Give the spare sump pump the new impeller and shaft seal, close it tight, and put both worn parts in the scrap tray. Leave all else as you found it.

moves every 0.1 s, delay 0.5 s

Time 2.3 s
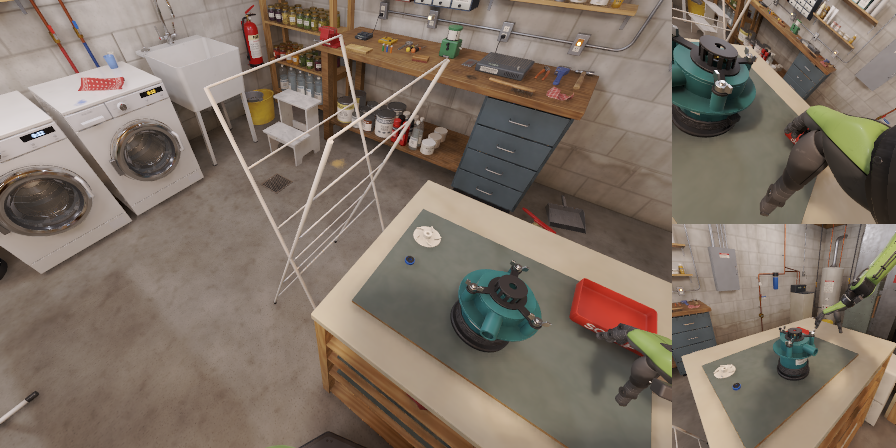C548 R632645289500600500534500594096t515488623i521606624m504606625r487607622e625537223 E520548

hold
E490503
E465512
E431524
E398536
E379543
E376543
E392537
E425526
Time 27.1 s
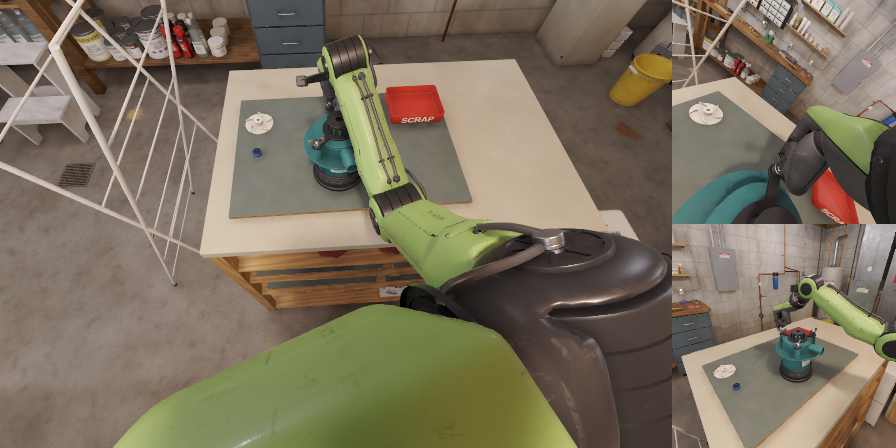C563 R494623401497599514482486597000t521544581i517547624m507544575r490541566e527611310 E476563

R518500500500505500500
R516500507499505500500
R513500511499504500500i500501500
R508500509
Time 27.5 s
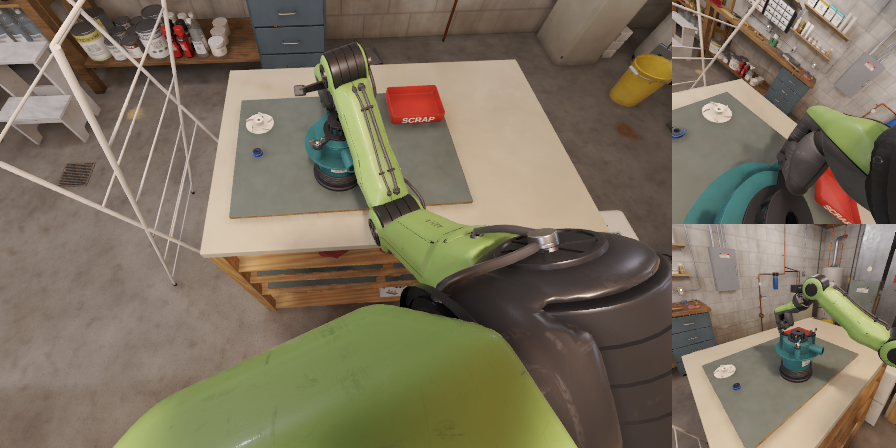C563 R494623395497599514481486597000t521544580i517551625m507544575r490541566e528614306 E476563

Ri499502501
Ri499505502
R501500502500500500500
hold
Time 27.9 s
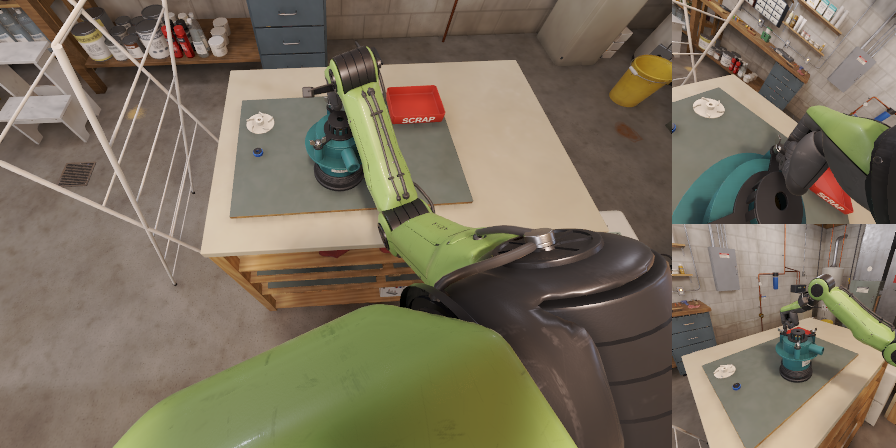C563 R499623394498599514487486598000t521544580i517547624m507544575r490541566e532615306 E476563

R502500507
R502500512500501500500i499504501
R499499515
R495500515500499500500
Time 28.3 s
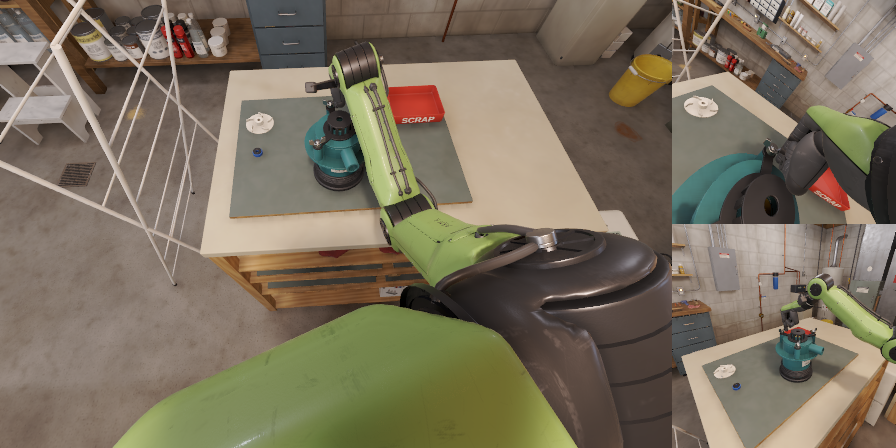C563 R501623396498599514489486598000t521544580i518546624m507544575r490541566e533614308 E476563

R489500511501497500500
R485500505500496500500
R483499498500495500500i499506502
R483500493500495500500
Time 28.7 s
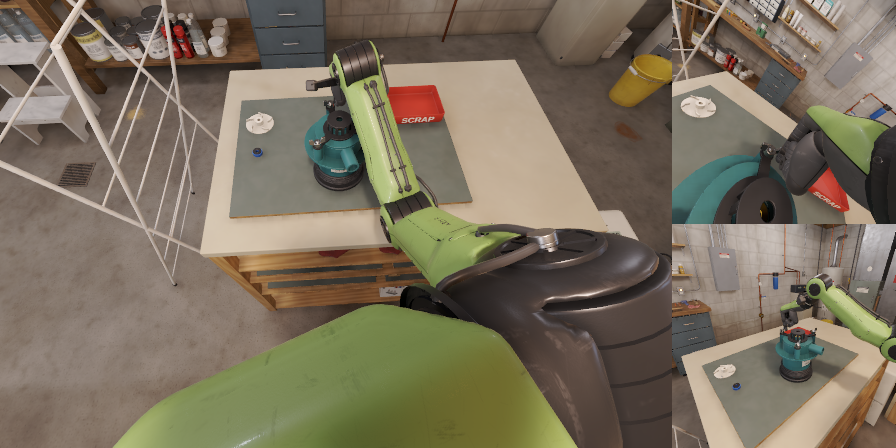C563 R501623398498599514489486598000t521544580i517546624m507544575r490541566e533613309 E476563

R487500488500496500500i499505501
R492500485500497500500
R498500483i500499500
R504500483500500500500
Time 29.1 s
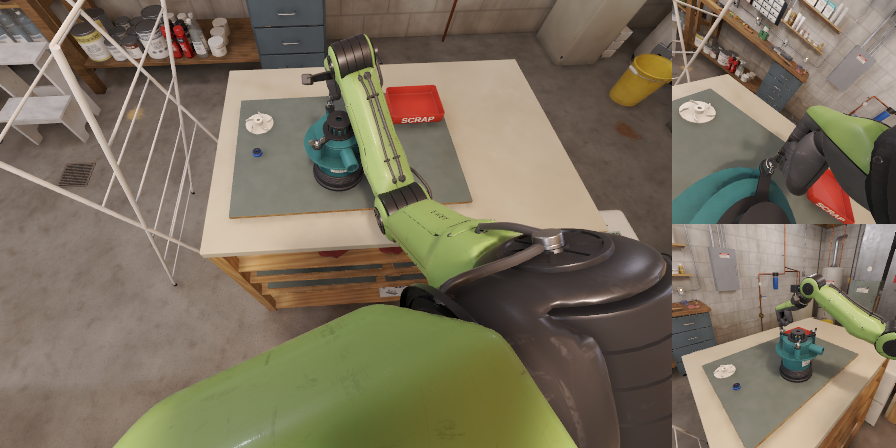C563 R498623402498599514486486598000t521544581i518546624m507544575r490541566e529610311 E476563

R511500487500503500500i500498499
R515500492500504500500i500498499
R519500499499505499500i500495499
R523500506499506499500i500494498
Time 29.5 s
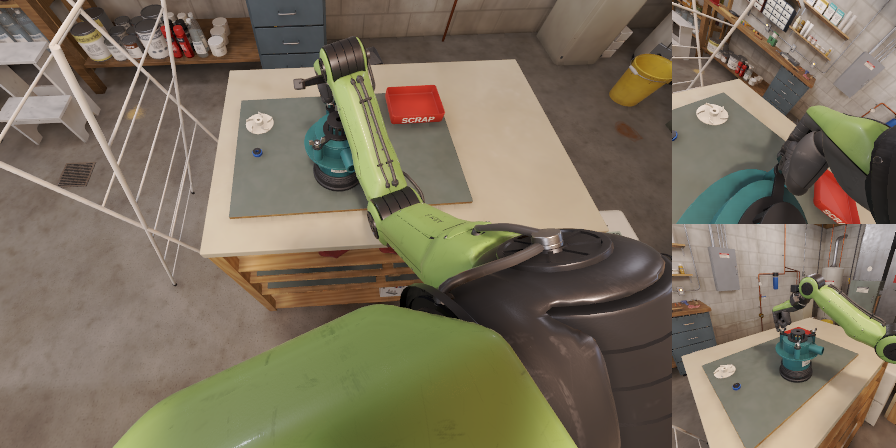C563 R493622398497599514480486597000t521544580i516552626m507544575r490541566e527612309 E476563

R522501514500506500500i500496499
R514501518500504500500i500498499
R503500519i500498500
R494500517500499500500
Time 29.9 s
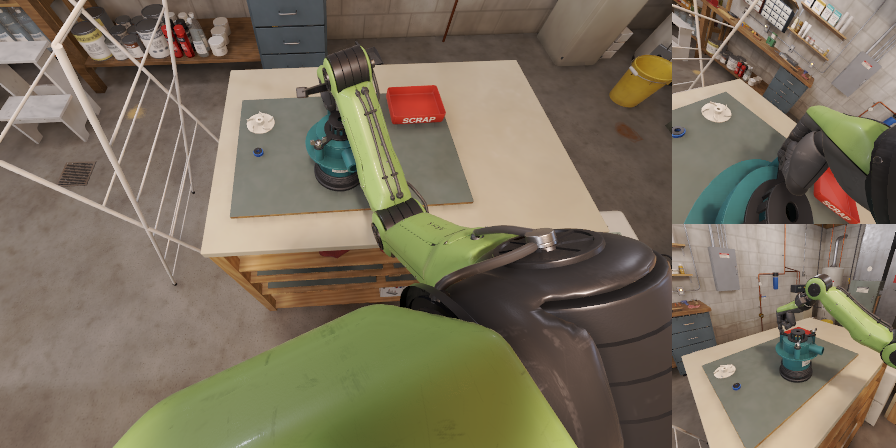C563 R496622393497599514483485597000t521544580i517555626m507544575r490541566e531615305 E476563

R489500512500498500500i499502501
R486500507500496500500i499504502
R483499501500495500500i499505502
R482500496500495500500i499506502
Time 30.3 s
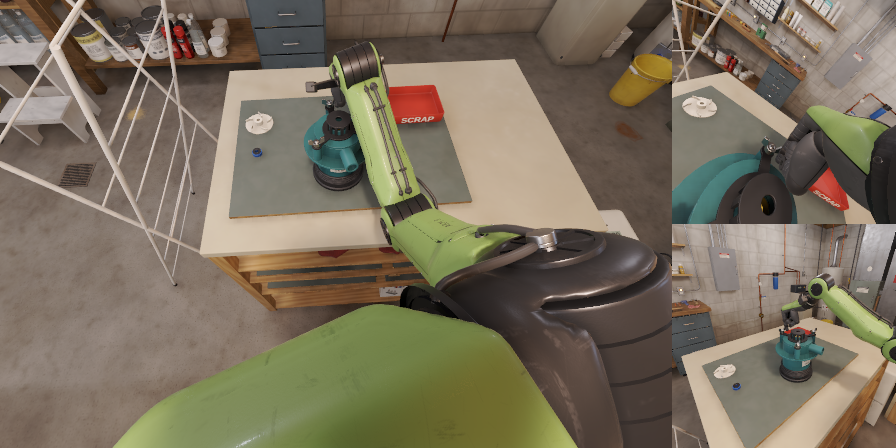C563 R501622397498599514489486598000t521544580i518544623m507544575r490541566e533613308 E476563

R484500490500496500500i499505501
R489500485500497500500
R497500482i499503501
R503499483
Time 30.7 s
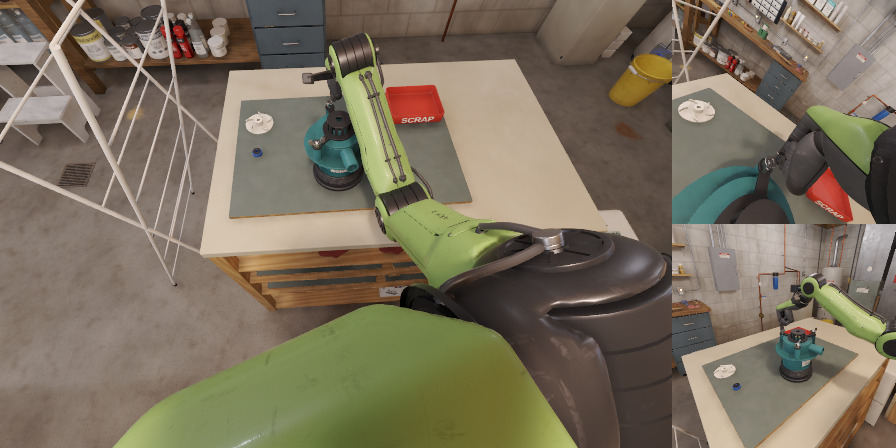C563 R498622402498599513487486598000t521544580i518544623m507544575r490541566e530610311 E476563

R509500486500502500500
R513500490500503500500
R518500497500505500500i501494498
R522500504500506499500i501493498
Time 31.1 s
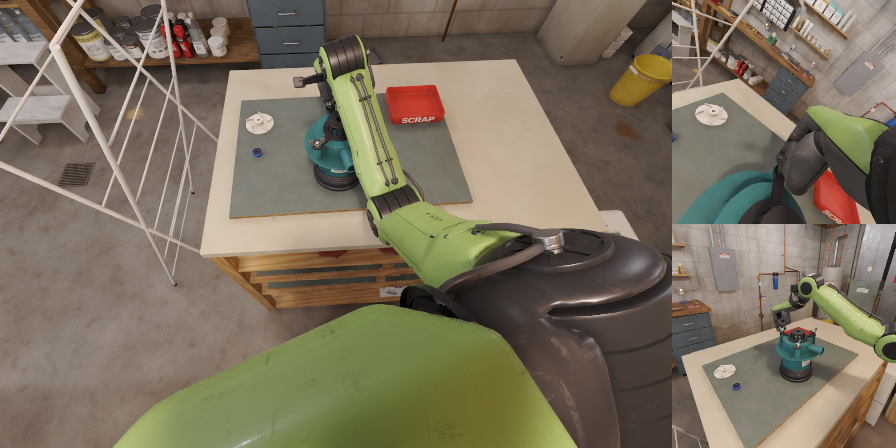C563 R493622399497599513481486597000t521544580i517549625m507544575r490541566e527611309 E476563

R522500511500505500500i500496499
R515500516500504500500i499501500
R505500518i499502501
R496500517i499502501
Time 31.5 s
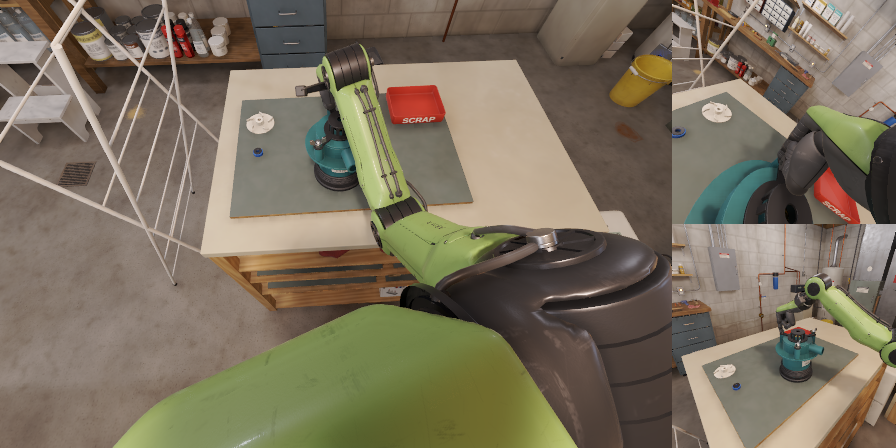C563 R495622393497599514482486597000t521544580i516555627m507544575r490541566e530615306 E476563

R491500513500498500500
R488499508500497500500i500501500
R485500502500496500500
R483500497500495500500
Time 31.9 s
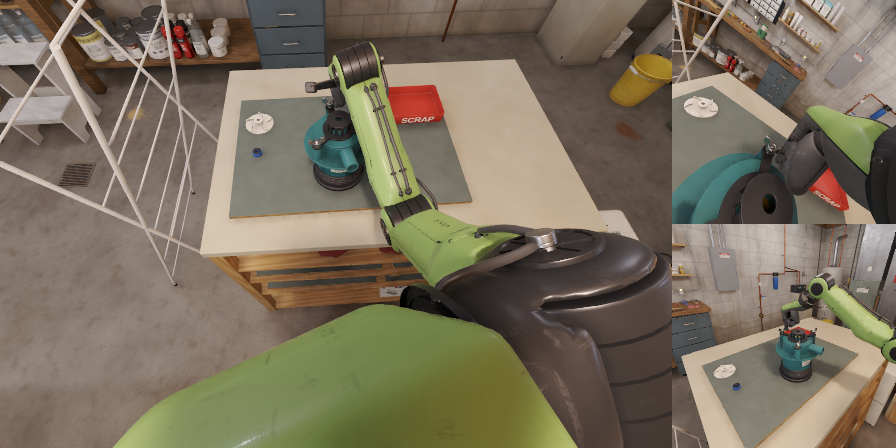C563 R501622397498599514489486598000t521544580i518545624m507544575r490541566e533613308 E476563

R485500491500495500500i500502501
R489500487500496500500
R495500484
R500499484
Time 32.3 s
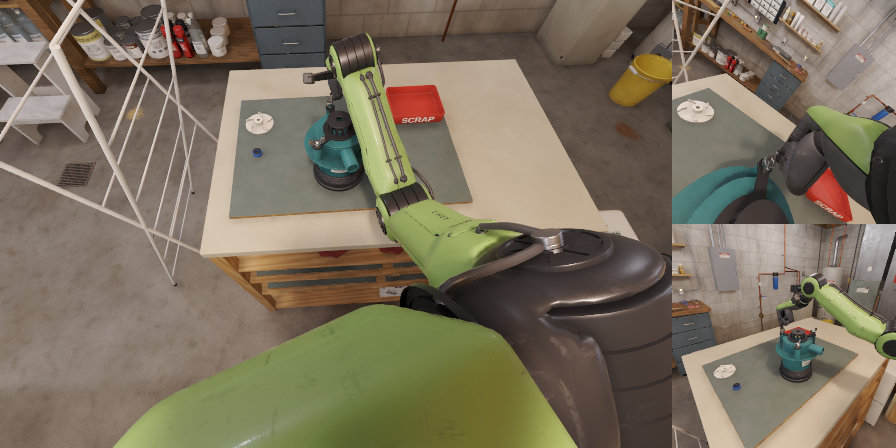C563 R499622402498599514487486598000t521544580i518546624m507544575r490541566e530610311 E476563

R507500486500501500500
R512500490500503500500
R515501495500504500500
R516500501500505500500
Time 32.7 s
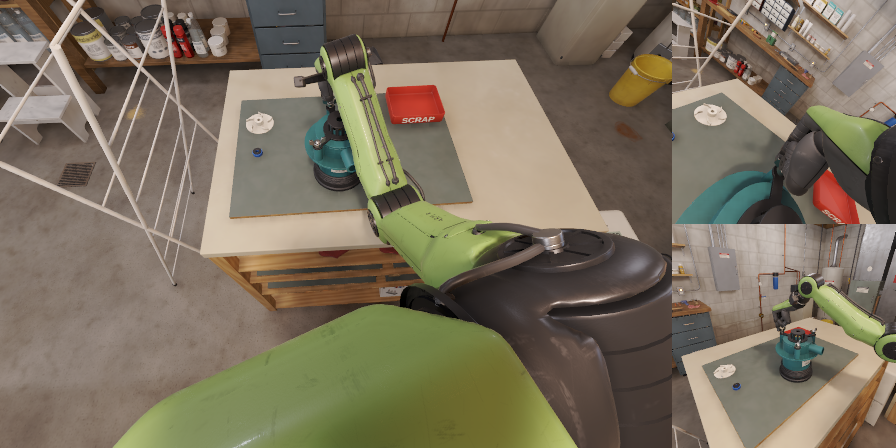C563 R493622399497599514481486597000t521544581i518547624m507544575r490541566e527611310 E476563

R514500507500505500500
R510500510499504500500
R506500508
hold
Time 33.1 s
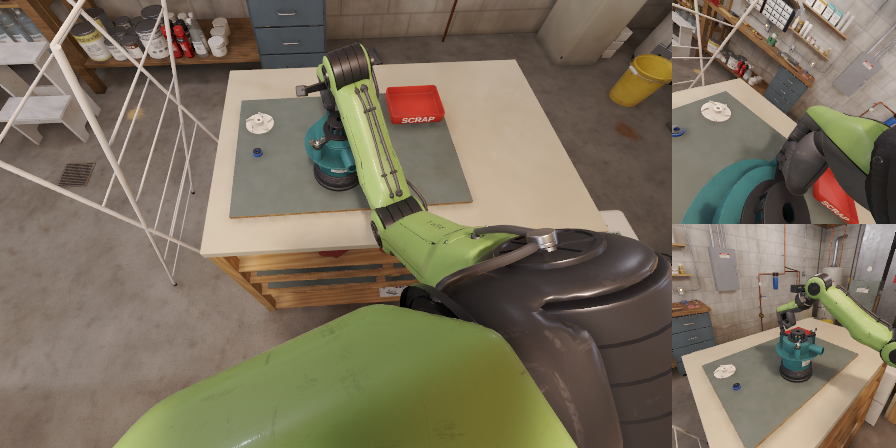C563 R495622393497599514482486597000t521544580i518547624m507544575r490541566e529614306 E476563

hold
hold
hold
R499498497
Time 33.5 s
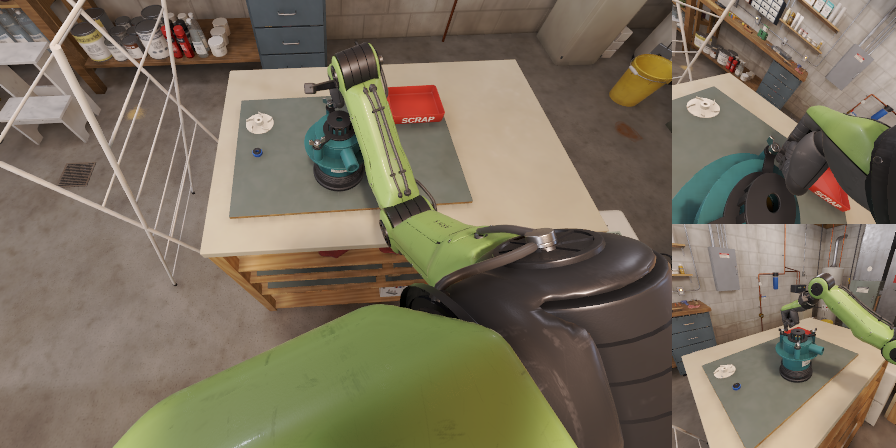C563 R501622395498599514489486598000t521544580i518547624m507544575r490541566e533614307 E476563

R498495494501499500500
R497489494
R498484495
R496483489500499500500
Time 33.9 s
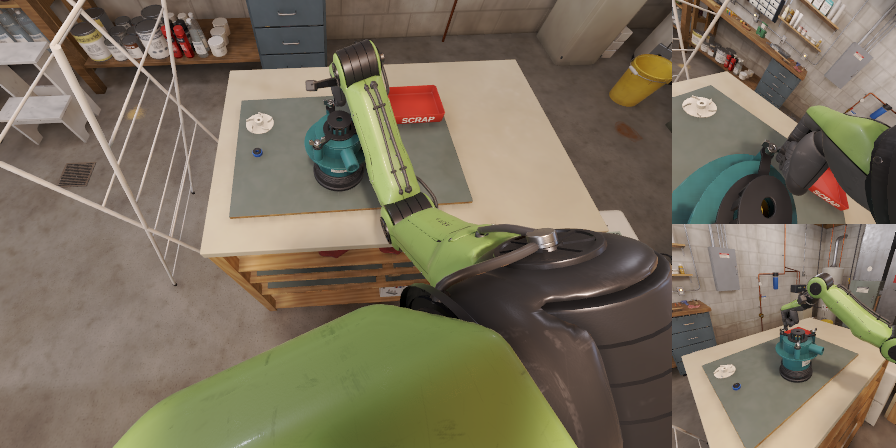C563 R501622396498599513489486598000t521544580i518547624m507544575r490541566e533613308 E476563

R494485479501497500500
R491491465502494500500
R489496455503492500500
R488500450504491501500
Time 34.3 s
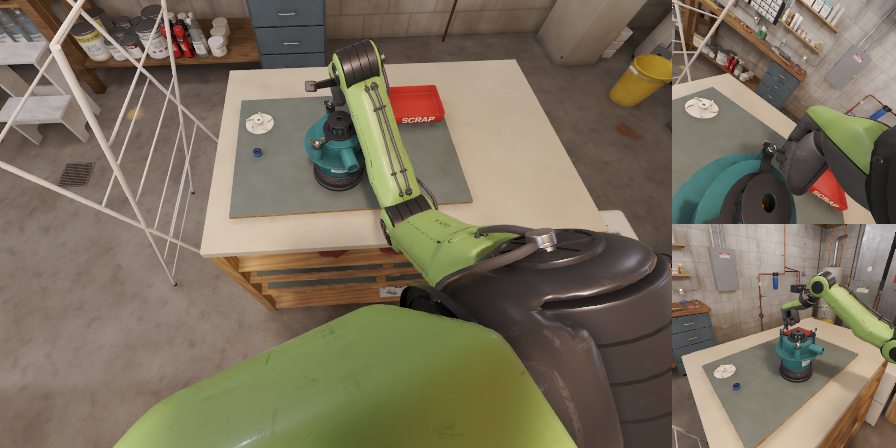C563 R501620395498599514488486598000t521544580i518547624m507544575r490541566e533614307 E476563

R488501451504491501500
R489502458502491501500
R491502467501493500500
R494502481501496500500
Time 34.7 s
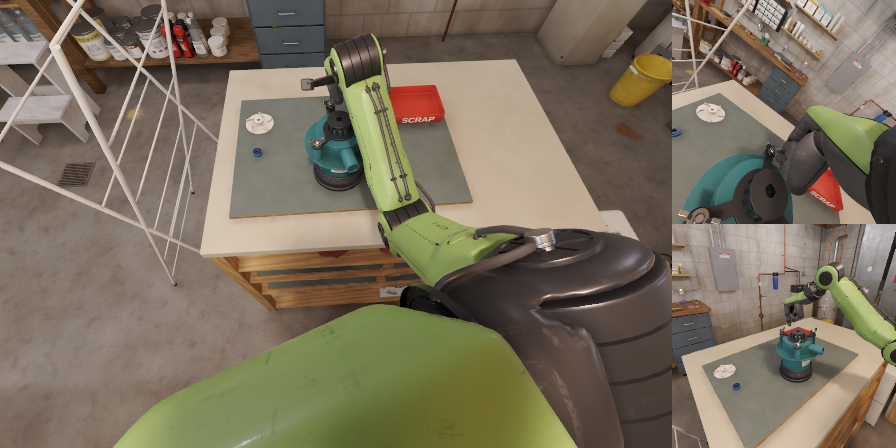C563 R499614386497599516484484597000t521544580i518547624m507544575r490541566e532616304 E476563

hold
hold
hold
hold
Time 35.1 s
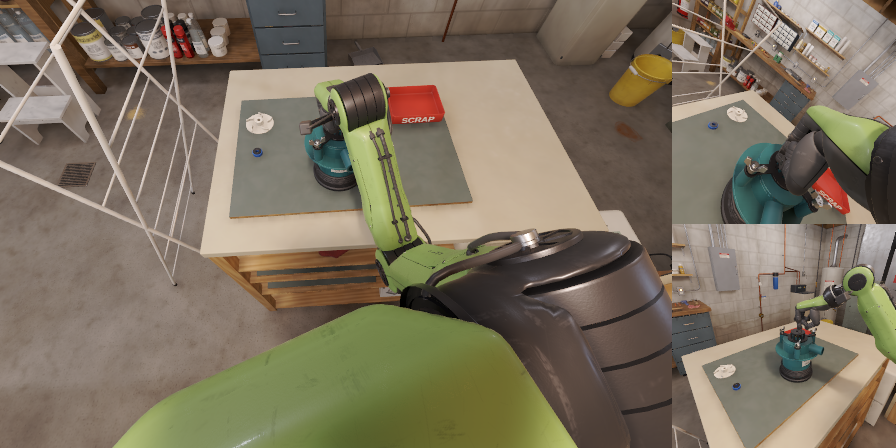C563 R494614367494598521472478593000t521544580i518547624m507544575r490541566e531624290 E476563

R499500499500500500500
hold
hold
hold
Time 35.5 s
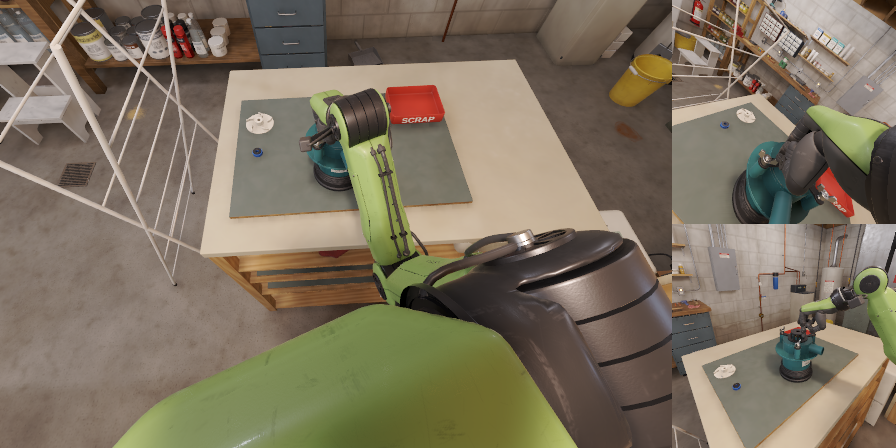C563 R493614362493597522468477592000t521544580i518547624m507544575r490541566e530626286 E476563

R499507500
R499514500
R499518500500500500500
R500516500
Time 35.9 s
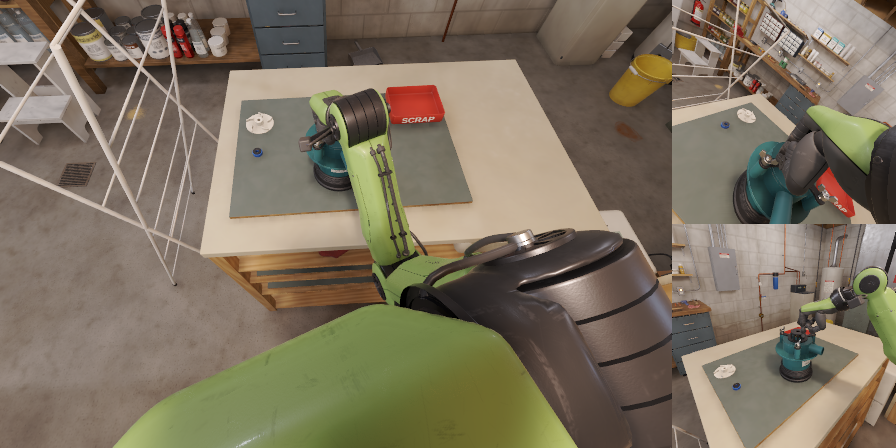C563 R493615362493597521468477592000t521544580i518547624m507544575r490541566e530626286 E476563

R501513502
R503508504500501500500
R504504508500502500500
R504501512500503500500
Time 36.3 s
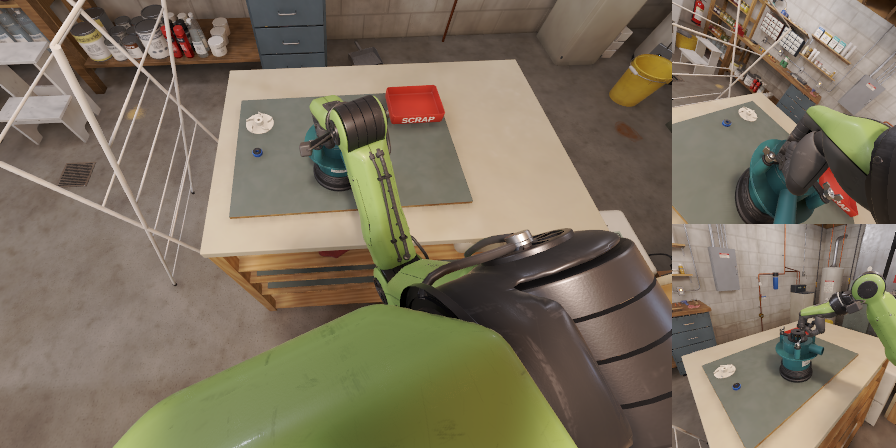C563 R492618362492597521468477592000t521544580i518547624m507544575r490541566e530627284 E476563

R501500516
R497499517i499503501
R491500514500499500500
R486500509500497500500i499505502
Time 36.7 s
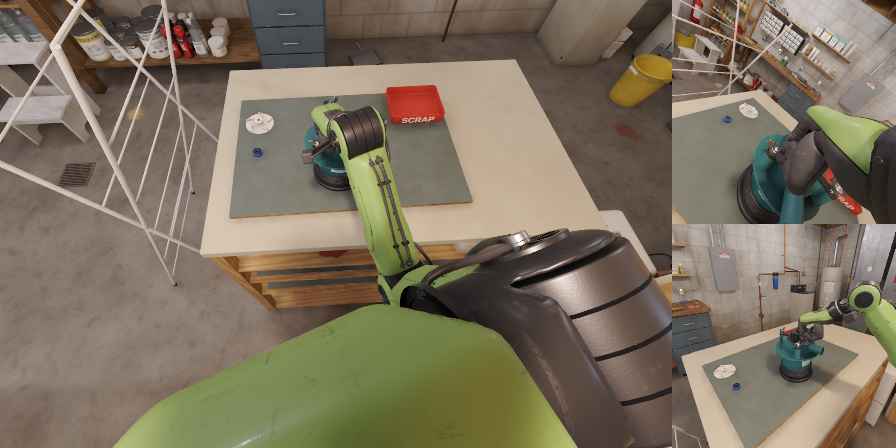C563 R493623363493597521469477592000t521544580i518547624m507544575r490541566e532628281 E476563

R483500501500495500500i499506502
R483499495500495500500
R486499489500495500500
R490500485500495500500
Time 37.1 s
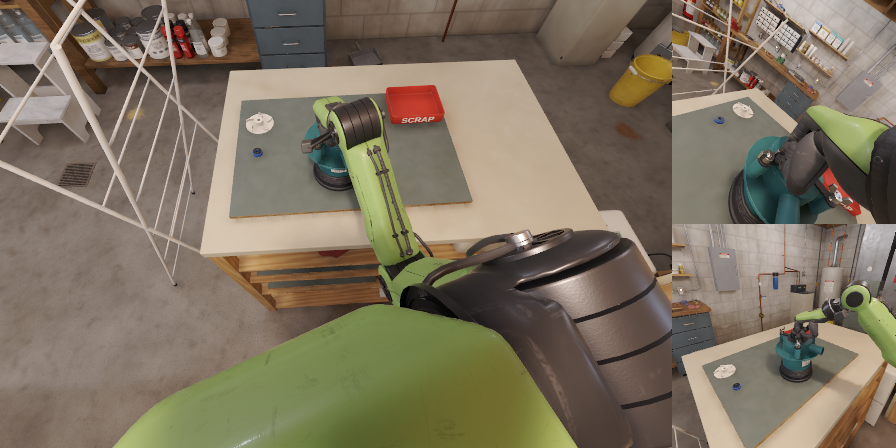C563 R493623369493597521471478593000t521544580i518544623m507544575r490541566e533626286 E476563

R497500483
R503500483
R509500486500501500500
R514500490500503500500i500497499
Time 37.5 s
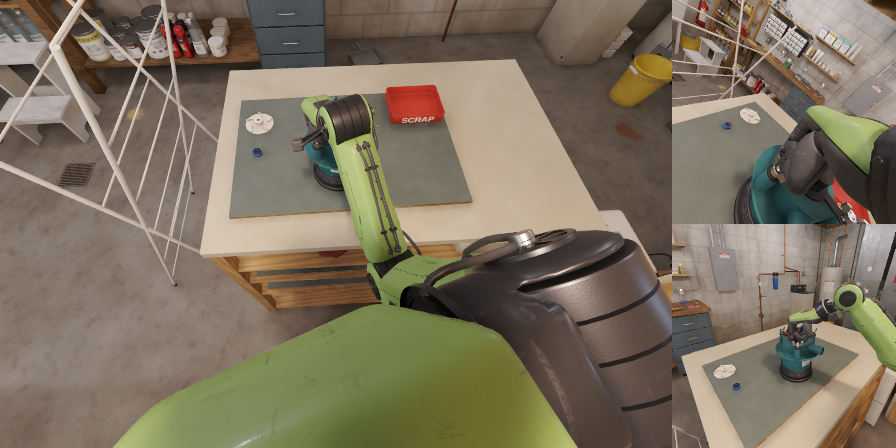C563 R486623369492597521465478591000t521544580i517551625m507544575r490541566e527626286 E476563

R517500498500505500500i500496499
R519500505500506500500i500495498
R516500512500506500500i500497499
R511500517500505500500i500498499
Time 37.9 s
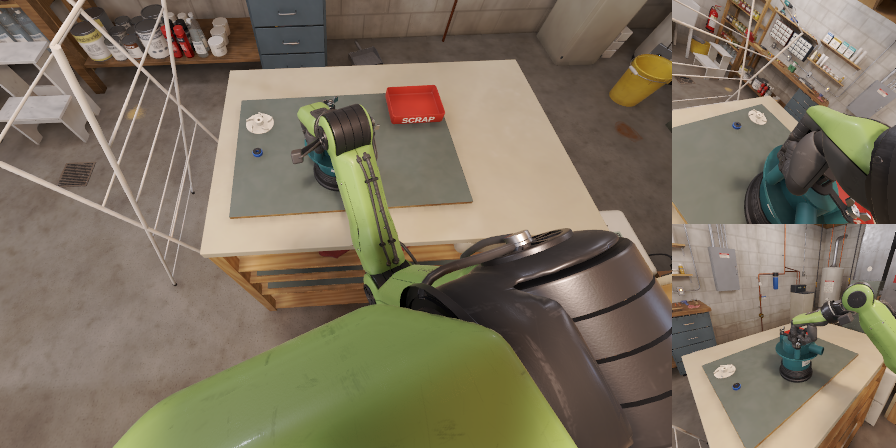C563 R486623363491597521462477590000t521544580i516554626m507544575r490541566e526627281 E476563

R503500520i500501501
R497500519
R491500514500499500500i499505502
R487500509500497500500i499506502
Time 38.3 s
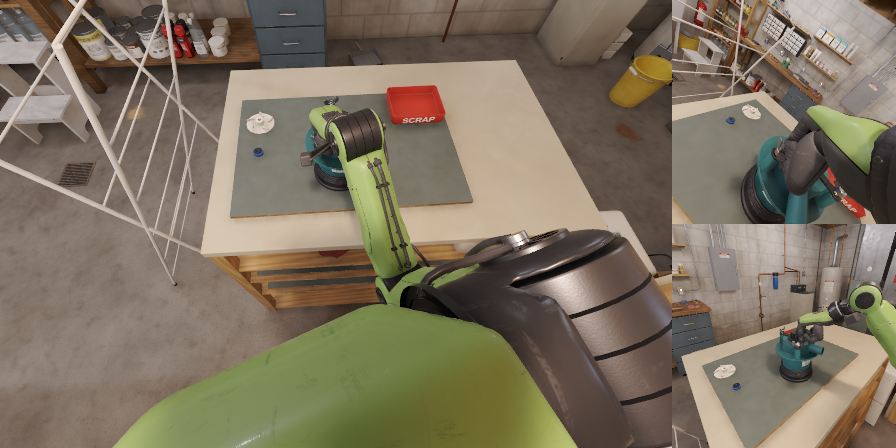C563 R492623362492597521468477592000t521544580i517546624m507544575r490541566e532628281 E476563

R483500502500495500500i499506502
R482500496500494500500i499506502
R485499490500495500500i499505502
R490499485500495500500i499501501
